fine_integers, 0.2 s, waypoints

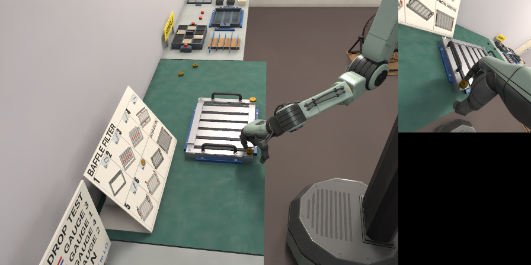R 468 251 53, 0 0 -100, 78 -63 0, 46, tips 20 11 148, 20 99 149, 8 52 89, -13 48 79. Base. Camera 375 1149 976, 23 -70 -67, -96 -26 -6
46772,25149,5273,-28348,-13501,-60,4594,2042,1072,14811,1956,9930,14903,810,5222,8915,-1344,4838,7906,0,0,0

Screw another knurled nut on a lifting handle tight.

46431,25617,5240,-28318,-13609,21,4590,2175,1100,14853,1943,10136,15013,811,5207,8954,-1344,4832,7984,6,0,-4
